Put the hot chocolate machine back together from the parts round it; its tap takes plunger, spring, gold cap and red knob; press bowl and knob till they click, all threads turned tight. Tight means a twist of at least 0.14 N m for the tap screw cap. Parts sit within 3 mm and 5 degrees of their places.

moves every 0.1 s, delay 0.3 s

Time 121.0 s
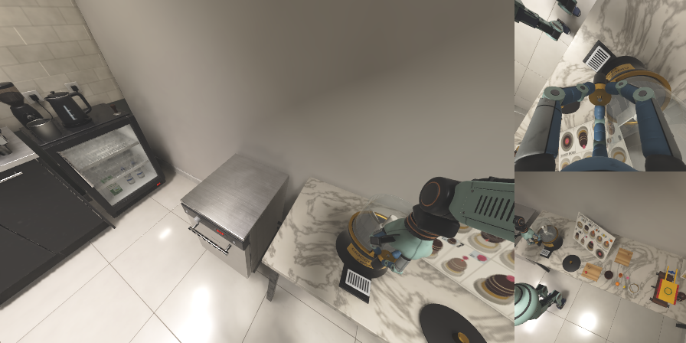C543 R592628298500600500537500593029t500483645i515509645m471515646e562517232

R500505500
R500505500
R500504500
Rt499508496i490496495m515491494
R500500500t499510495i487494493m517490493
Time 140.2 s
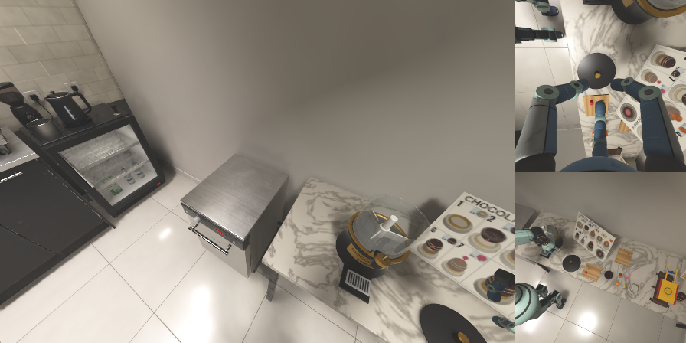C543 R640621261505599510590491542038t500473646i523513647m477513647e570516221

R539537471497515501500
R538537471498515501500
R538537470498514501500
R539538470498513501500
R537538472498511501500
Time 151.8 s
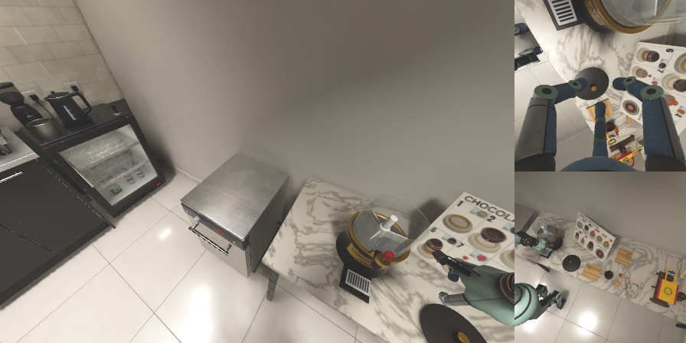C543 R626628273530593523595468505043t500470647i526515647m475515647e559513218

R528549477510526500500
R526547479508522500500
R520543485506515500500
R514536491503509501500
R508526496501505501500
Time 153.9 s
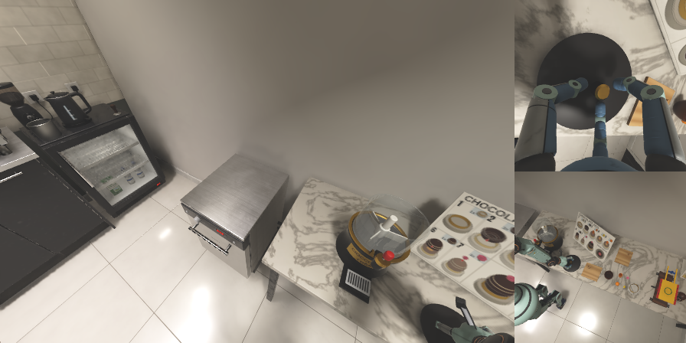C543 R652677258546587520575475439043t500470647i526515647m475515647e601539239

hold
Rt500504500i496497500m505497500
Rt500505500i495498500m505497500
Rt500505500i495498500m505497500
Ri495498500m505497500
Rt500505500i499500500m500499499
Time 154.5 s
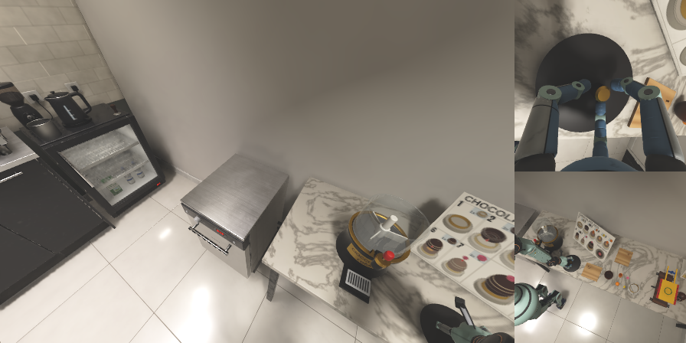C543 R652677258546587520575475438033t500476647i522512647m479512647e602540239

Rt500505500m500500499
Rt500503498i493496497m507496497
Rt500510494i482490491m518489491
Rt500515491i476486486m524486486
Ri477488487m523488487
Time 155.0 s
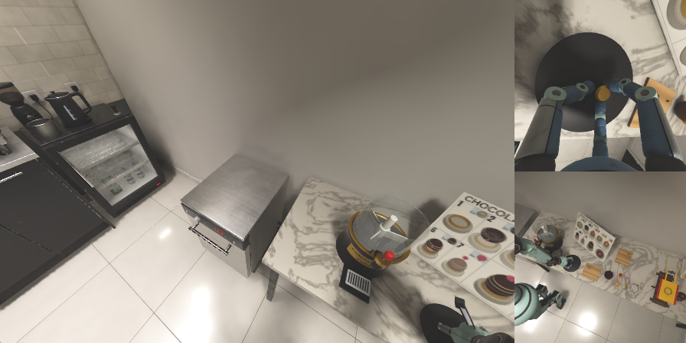C543 R652678258546587520575475438026t500482647i520512647m482511647e602540239

hold
hold
R500492500t500516492i476488486m523488486
R500481501m524488486
R498467503501499498500t500517491i475488485m524488485
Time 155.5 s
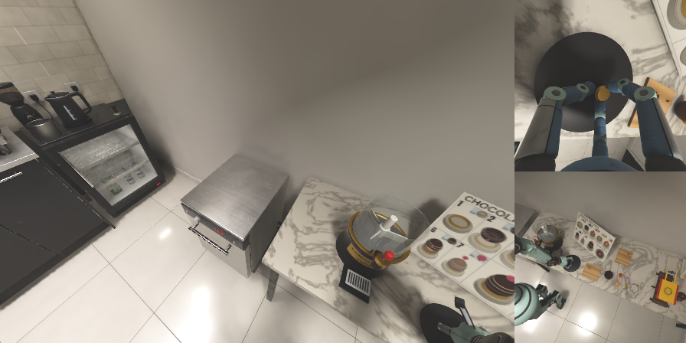C543 R652678258546587520575475438022t500483646i518510646m484509646e602540239

R496457505502499497500t500518491i474487484m526487484
R494449508502498496500t500520489i471485481m528485481
R493445510502496495500t500521488i470485480m529485480
R492443512502495495500
R492444512502496496500
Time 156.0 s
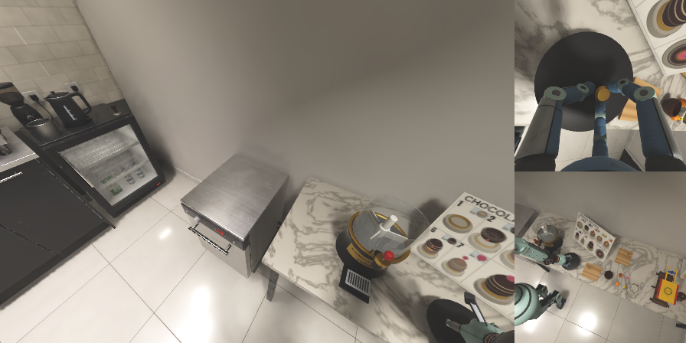C543 R652664260548585522575474439021t500483645i518510646m484509646e592530235

R492444512502496496500
R492442513502495495500
R491443514502495495500
R490445516502494495500
R487447521502493496500
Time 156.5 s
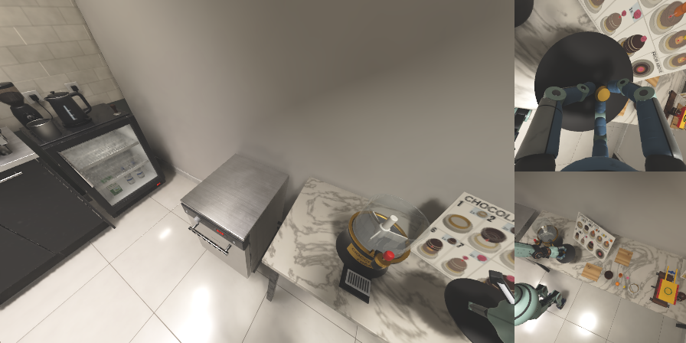C543 R647630267553579530577469444021t500483645i518510646m484509646e562514219

R484451527501492497500
R479461534500489499500
R475471541499487502500
R472484546498486504500
R470493550496485505500
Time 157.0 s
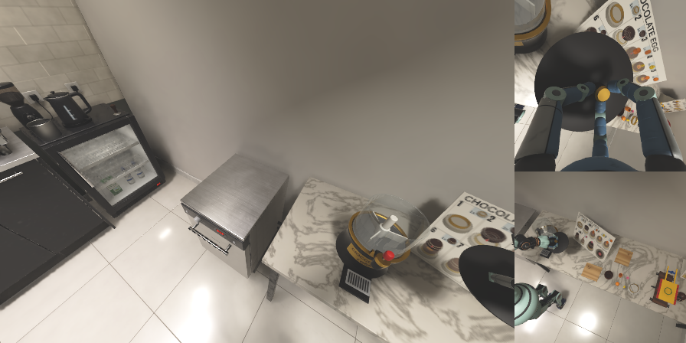C543 R641604276555574538581465452021t500483645i518510646m484509646e548511209

R468499552495485506500
R469502550495486505500
R470505549496486505500
R472507545496487505500
R477510537497490504500
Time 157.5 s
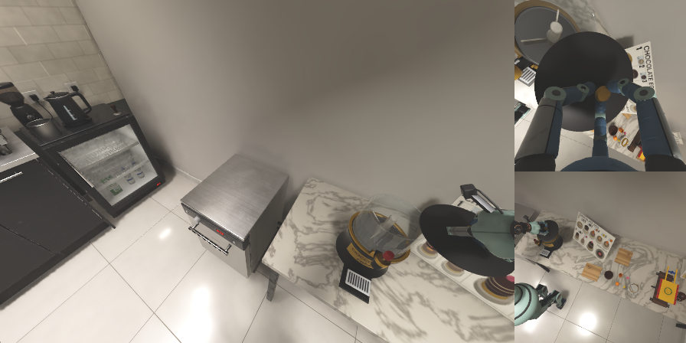C543 R623595304537581545593469479021t500483645i518510646m484509646e553511213

R482512528498493503500
R489513517498496502500
R496512507499498501500
R499508502t500520489i469486480m529485480
hold
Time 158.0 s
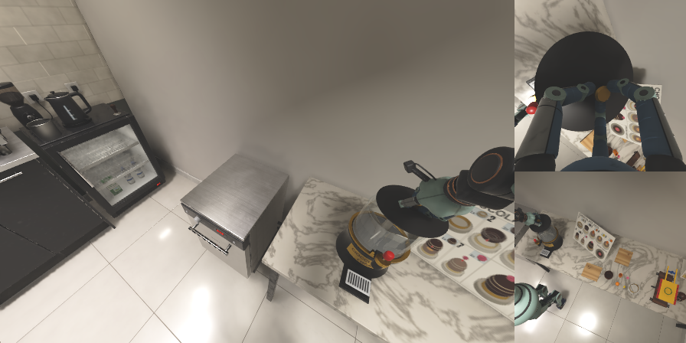C543 R611599323524586545597474498021t500483645i518510646m484509646e558514223

hold
hold
hold
R501501498499499500500
R501503497498498499500
R501507498
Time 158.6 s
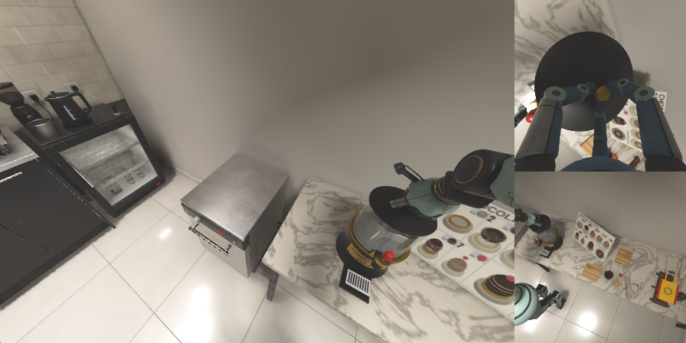C543 R610603325522587545597475500021t500483645i518510646m484509646e559515226

R500511499
R500511499
R500510499
R500507500
R500506500
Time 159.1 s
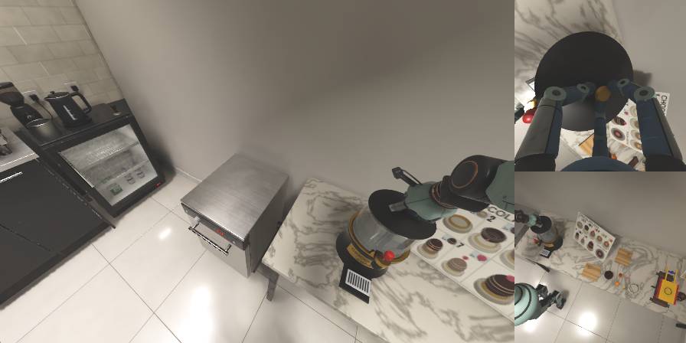C543 R610607324522587544597474502021t500483645i518510646m484509646e560515227

R500504500
hold
hold
R500500500
hold
hold
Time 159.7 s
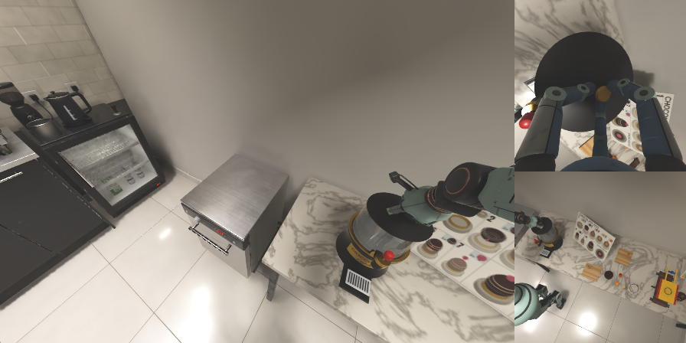C543 R611609324522587544597474502021t500484645i518510646m485510646e561516228

hold
R500500500
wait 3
Rt500514493i477490487m522489488
Rt500504498i493497497m507497497
Rt500499500i501501500m499501500
Rt500497500i503502500m497502500
Rt500495500i504502500m495503500
Rt500491501i506503500m492504500
Rt500492501i504502500
Rt500494501i502501500m496502500
Rt500495501m497501500
Rt500495501
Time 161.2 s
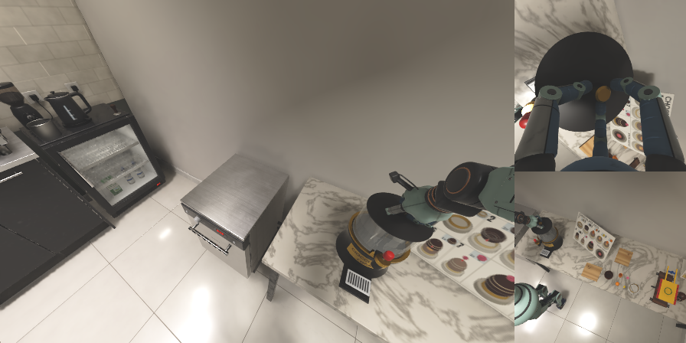C543 R611609324522587544597474502037t500476646i524514647m477514646e561516228

R499499499
R498494496t500495502m499500500
R496486493m500499500
R494474488t500501500m501499500
R493464486
R493464486m501500500
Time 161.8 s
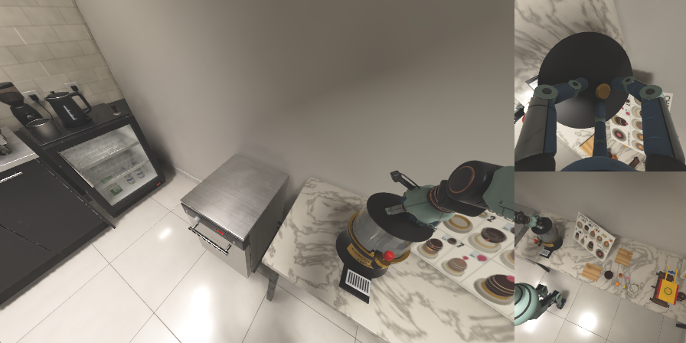C543 R610607323522587544597474502043t500470647i525514647m475515646e560515227

R494469489
R496477493t500501500
R498486495
R499493498
hold
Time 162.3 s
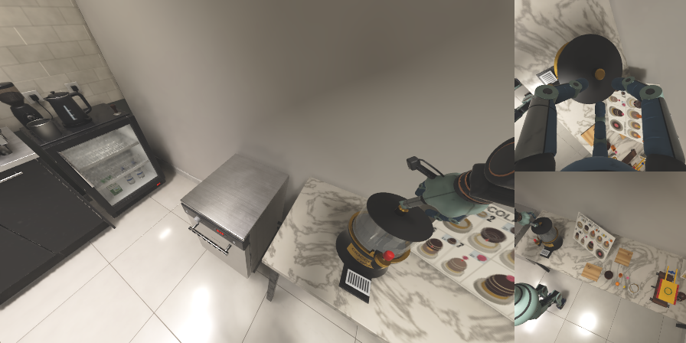C543 R606590316523587544597474502041t500471647i525514647m476514646e554512216

hold
hold
hold
hold
hold
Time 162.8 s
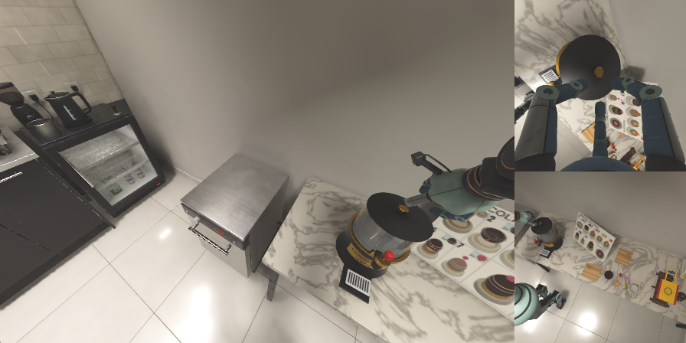C543 R606587315522587544597474502040t500472647i525514647m476514646e553511213

hold
hold
hold
hold
hold
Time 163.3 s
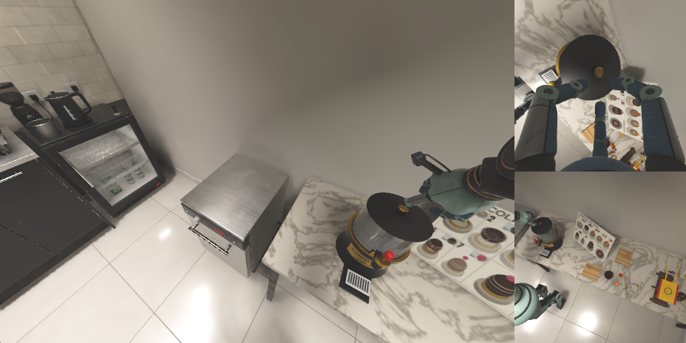C543 R606587315522587544597474502040t500472647i525514647m476514646e553511214

done
